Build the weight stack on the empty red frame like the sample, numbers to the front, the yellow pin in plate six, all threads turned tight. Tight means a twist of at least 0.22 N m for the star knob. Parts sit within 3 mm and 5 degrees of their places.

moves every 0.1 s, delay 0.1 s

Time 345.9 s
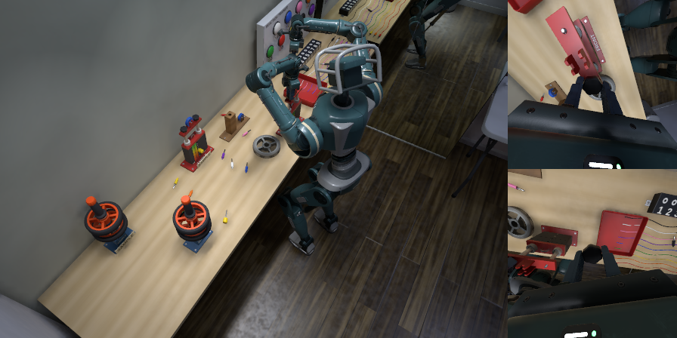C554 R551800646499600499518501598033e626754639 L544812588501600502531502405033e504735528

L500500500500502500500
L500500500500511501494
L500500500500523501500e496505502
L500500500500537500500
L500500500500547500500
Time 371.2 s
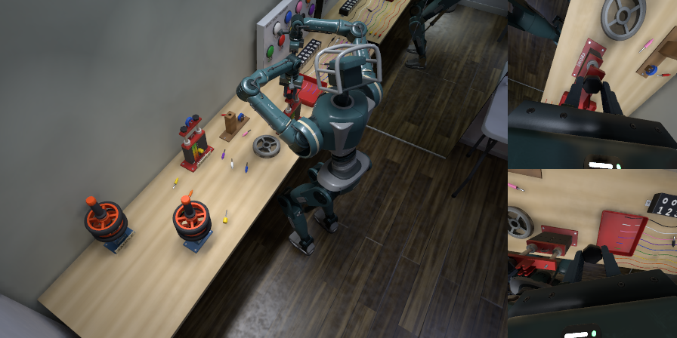C554 R551800646499600499518501598033e626754639 L544812588501600503412500547033e492752533

L501499500500548501500
L501499500500548501500e496511504
L501499500500547501500
L501499500500541500500
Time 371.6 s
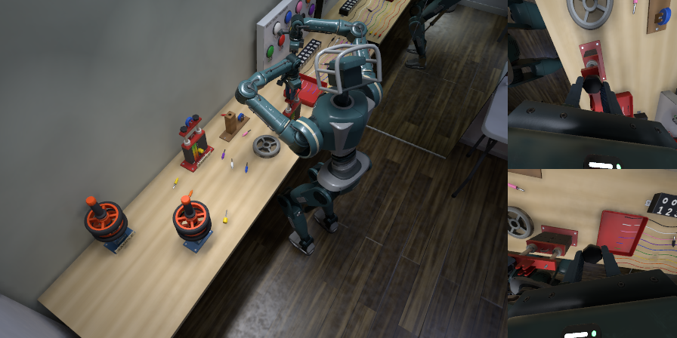C554 R551800646499600499518501598033e626754639 L544812588501600502465499593033e490758535

L500499500500533500500e498507502
L500499500501525500500
L500499500501521500500
L500499500500520500500
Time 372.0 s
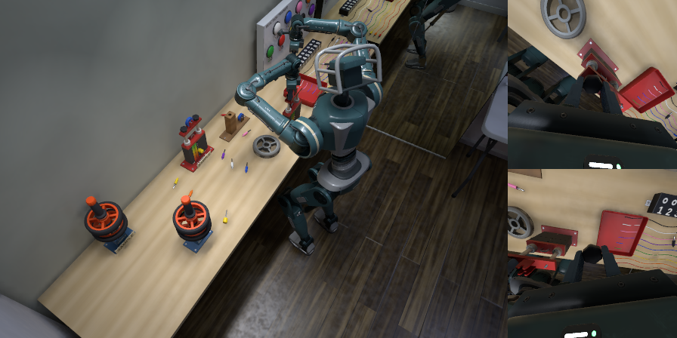C554 R551800646499600499518501598033e626754639 L544812588502600502507498600032e489760536

L500499500500520501500
L500499500501520501500
L501499500501520500500e500502501
L500500500500495500500
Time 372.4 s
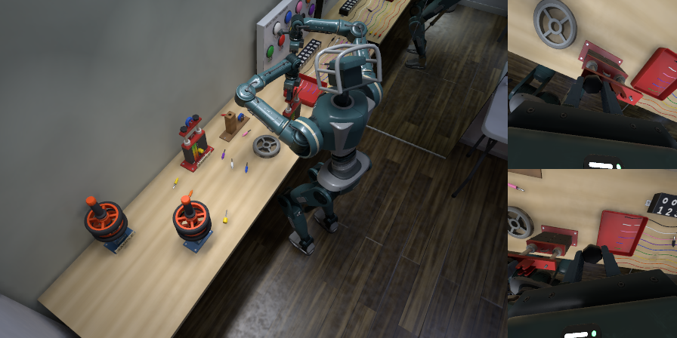C554 R551800646499600499518501598033e626754639 L544812588501600502536498593033e489763536

hold
hold
hold
hold
L500500500500505500492
